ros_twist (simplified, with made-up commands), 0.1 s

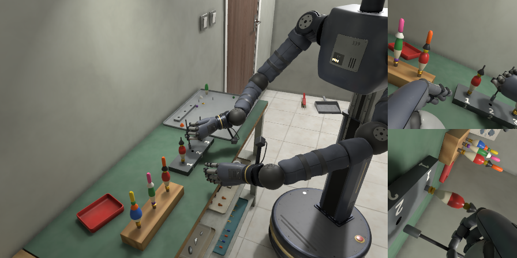R 689 -242 113, 58 -77 -26, 81 59 6, 0, tips 18 37 106, 20 51 108, 7 45 62, -10 43 56, -22 41 51. L 665 14 111, -30 -79 -54, -92 38 -4, 96, tips 15 12 123, 21 -106 124, 4 -106 125, -12 -107 122, -28 -104 102. Base. Camera 1077 660 755, -36 -76 -54, -89 46 -5

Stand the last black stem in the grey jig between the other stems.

right_twist: {linear: {x: -0.002, y: 0.025, z: -0.010}, angular: {x: -0.12, y: -0.02, z: 0.00}}
right_gripper: {position: 0.000}
right_thumb: {thumb_x: 0.000, thumb_y: 0.000, thumb_z: 0.000}
right_index: {index_x: 0.000, index_y: 0.000, index_z: 0.000}
right_middle: {middle_x: 0.000, middle_y: 0.000, middle_z: 0.000}
right_ring: {ring_x: 0.000, ring_y: 0.000, ring_z: 0.000}
right_little: {little_x: 0.000, little_y: 0.000, little_z: 0.000}
left_twist: {linear: {x: 0.000, y: 0.000, z: 0.000}, angular: {x: 0.00, y: 0.00, z: 0.00}}
left_gripper: {position: 0.096}
left_thumb: {thumb_x: 0.000, thumb_y: 0.000, thumb_z: 0.000}
left_index: {index_x: 0.000, index_y: 0.000, index_z: 0.000}
left_middle: {middle_x: 0.000, middle_y: 0.000, middle_z: 0.000}
left_ring: {ring_x: 0.000, ring_y: 0.000, ring_z: 0.000}
left_little: {little_x: 0.000, little_y: 0.000, little_z: 0.000}
cmd_vel: {linear: {x: 0.000, y: 0.000}, angular: {z: 0.00}}
